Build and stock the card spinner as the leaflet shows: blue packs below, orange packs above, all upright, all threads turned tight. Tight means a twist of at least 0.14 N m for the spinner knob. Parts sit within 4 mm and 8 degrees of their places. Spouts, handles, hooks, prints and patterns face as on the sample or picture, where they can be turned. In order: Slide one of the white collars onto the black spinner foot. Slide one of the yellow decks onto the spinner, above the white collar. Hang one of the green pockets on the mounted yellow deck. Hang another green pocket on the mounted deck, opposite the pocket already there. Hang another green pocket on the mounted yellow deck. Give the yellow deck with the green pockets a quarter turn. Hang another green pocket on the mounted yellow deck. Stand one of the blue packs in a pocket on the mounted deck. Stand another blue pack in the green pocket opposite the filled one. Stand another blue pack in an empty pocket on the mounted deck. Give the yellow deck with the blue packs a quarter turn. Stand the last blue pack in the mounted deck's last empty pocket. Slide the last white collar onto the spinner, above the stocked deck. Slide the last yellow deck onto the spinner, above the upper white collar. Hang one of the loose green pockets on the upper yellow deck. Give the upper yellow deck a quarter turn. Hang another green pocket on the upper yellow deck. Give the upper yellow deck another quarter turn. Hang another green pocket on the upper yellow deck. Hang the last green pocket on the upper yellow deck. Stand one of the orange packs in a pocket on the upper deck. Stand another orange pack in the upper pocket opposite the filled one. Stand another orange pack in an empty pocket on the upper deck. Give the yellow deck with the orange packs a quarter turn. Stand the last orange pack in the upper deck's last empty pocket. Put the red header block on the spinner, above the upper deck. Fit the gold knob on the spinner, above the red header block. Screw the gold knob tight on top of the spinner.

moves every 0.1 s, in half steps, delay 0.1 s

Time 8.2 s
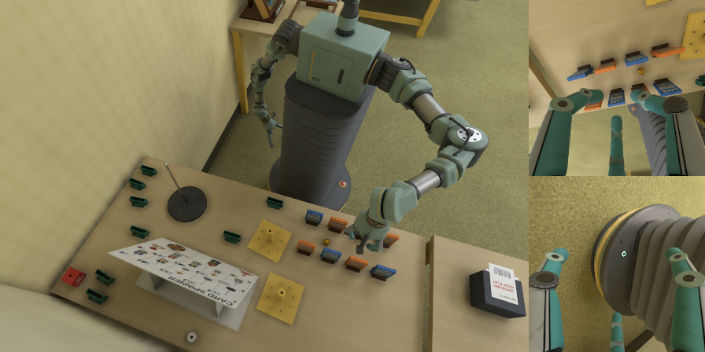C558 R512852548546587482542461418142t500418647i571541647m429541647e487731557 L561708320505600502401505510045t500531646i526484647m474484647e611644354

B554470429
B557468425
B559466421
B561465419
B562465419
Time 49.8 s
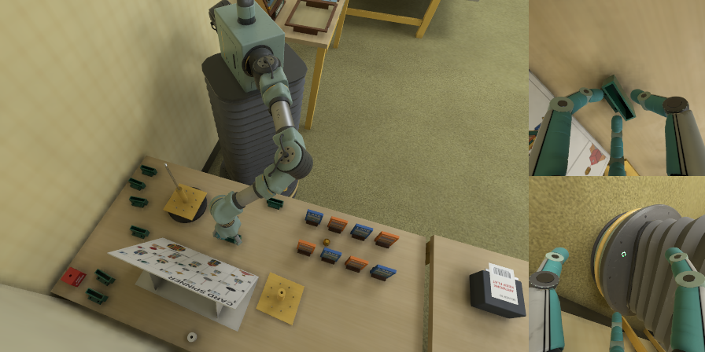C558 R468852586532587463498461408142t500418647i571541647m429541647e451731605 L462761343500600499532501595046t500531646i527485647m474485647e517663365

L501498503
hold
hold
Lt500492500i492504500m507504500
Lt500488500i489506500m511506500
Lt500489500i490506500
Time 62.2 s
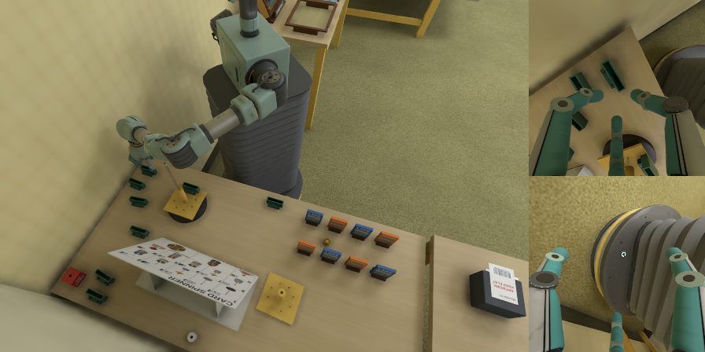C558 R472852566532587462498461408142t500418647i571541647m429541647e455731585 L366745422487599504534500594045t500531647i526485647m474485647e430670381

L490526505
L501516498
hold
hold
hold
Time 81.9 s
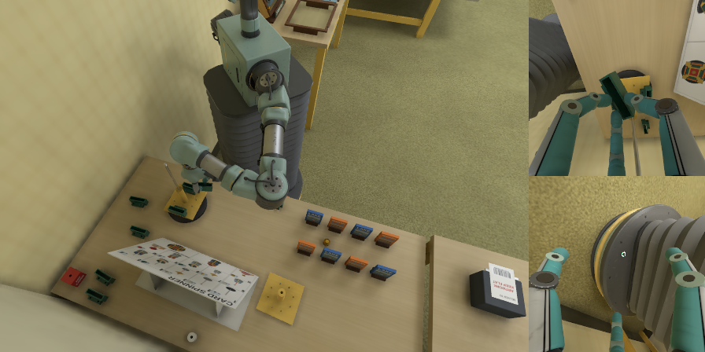C558 R472852566532587463498461408142t500418647i571541647m429541647e455731585 L437718377497599510511510401021t500521646i515491645m484490645e501669343

L490578473504408489500
L478570482504408486500
L464562494504412486500
L454554503504416486500
L451548508503422488500
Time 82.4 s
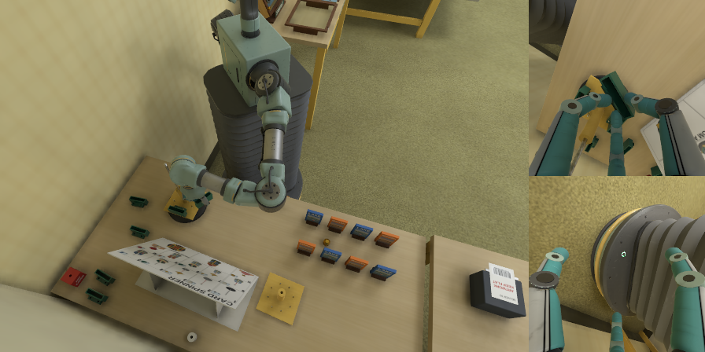C558 R472852566532587463498461408142t500418647i571541647m429541647e455731585 L431737372500599513578507438021t500521646i515491645m484490645e498682346

L455542508502432489500
L471534506500456493500
L488528504499478497500
L499516502
hold
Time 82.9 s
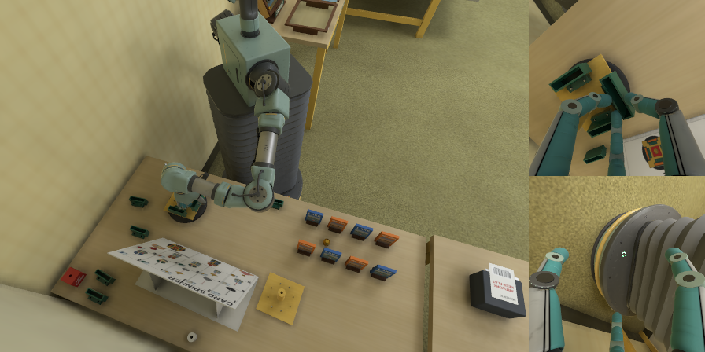C558 R472852566532587463498461408142t500418647i571541647m429541647e455731585 L425745373502599514594503467021t500521646i515491645m484490645e492689349

hold
L502498501
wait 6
L502498501502500501500
L499498502506500506500
L498498503512502512500
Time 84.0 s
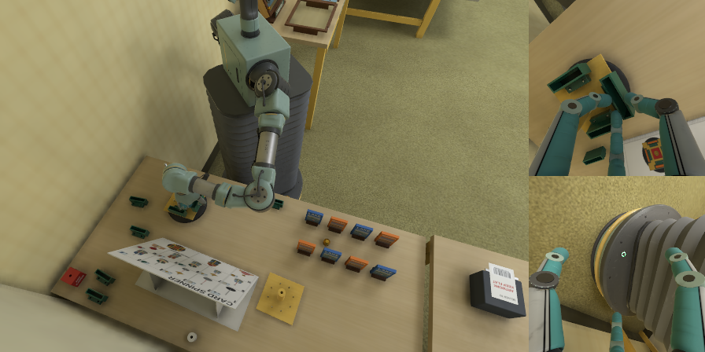C558 R472852566532587463498461408142t500418647i571541647m429541647e455731585 L425746373500599515594505467021t500521646i515491645m484490645e493689349

L497498505516502516500
L499498506517502518500
L499502506512500514500
L501506503
L501510503
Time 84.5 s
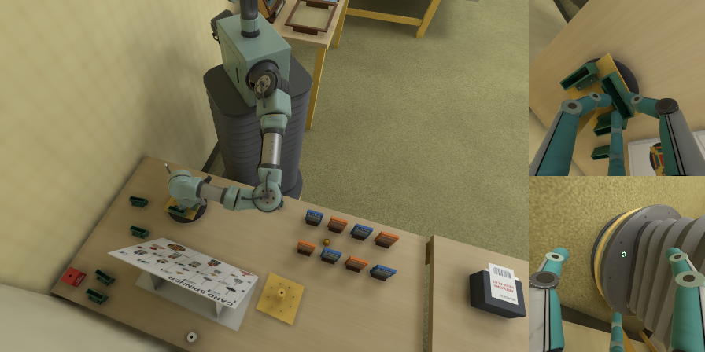C558 R472852566532587463498461408142t500418647i571541647m429541647e455731585 L424746374490596525593518467021t500521646i515491645m484490645e498691349

L502510501
L501510503
L502510501
L502510501
L500510500
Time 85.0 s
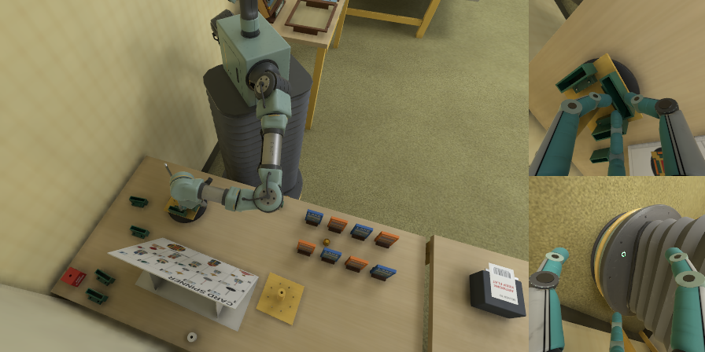C558 R472852566532587463498461408142t500418647i571541647m429541647e455731585 L424749374490596525593518467021t500521646i515491645m484490645e499693350

hold
L502502501
hold
hold
hold
L498498496500514500500
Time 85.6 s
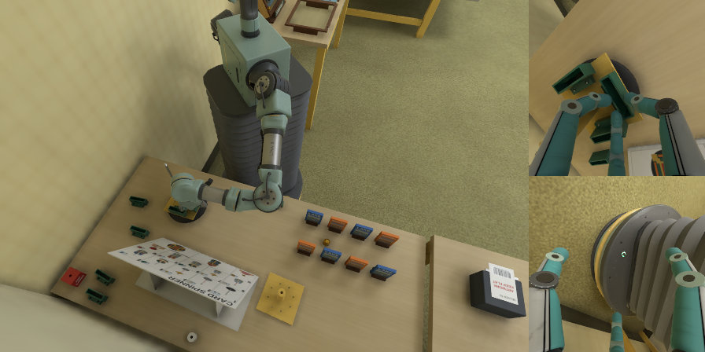C558 R472852566532587463498461408142t500418647i571541647m429541647e455731585 L424750374490596525593518467021t500521646i515491645m484490645e499694350

L495496490500526500500
L489496484500540500500
L484496484500546500500
L481498484500554500500
L479498485498558499500
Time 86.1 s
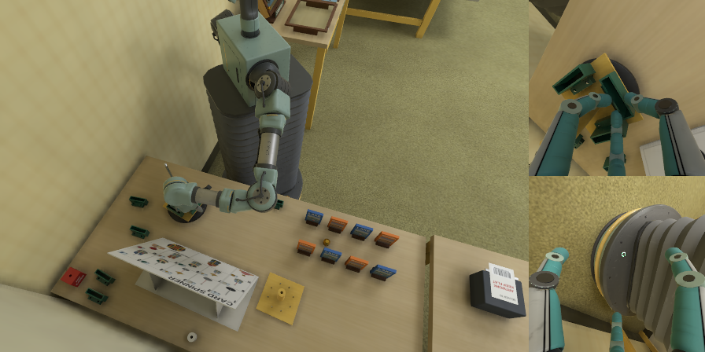C558 R472852566532587463498461408142t500418647i571541647m429541647e455731585 L421750371498596527579518442021t500521646i515491645m484490645e492691350

L477496484498562499500
L473496486497564501500
L471496487499566502500
L470498491499566502500
L468496495500568500500
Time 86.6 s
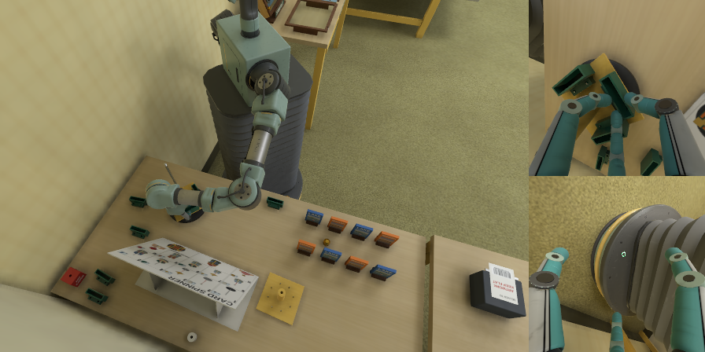C558 R472852566532587463498461408142t500418647i571541647m429541647e455731585 L415750368511596524541518410021t500521646i515491645m484490645e478686351

L468496499498566499500
L468496502498564499500
L471498506499562502500
L474498508499558502500
L479496508499552502500
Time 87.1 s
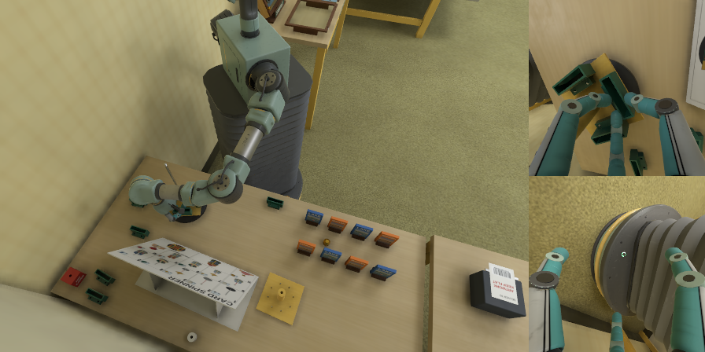C558 R472852566532587463498461408142t500418647i571541647m429541647e455731585 L409750368521596517497518402021t500521646i515491645m484490645e467682354

L480496509500544500500
L486498508500538500500
L491498507500524500500
hold
hold
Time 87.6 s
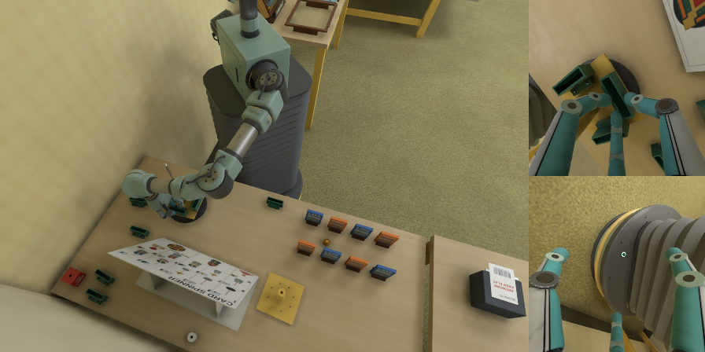C558 R472852566532587463498461408142t500418647i571541647m429541647e455731585 L405750369525596510468518407021t500521646i515491645m484490645e459679357

hold
Lt500496498i501502500m501503499
Lt500499500i500501500m501500500
L502496501t500501500i501499500m499499500
Lt500503500i503498500m497499500
Lt500504500i504498500m496499500
Li504498500m496499500
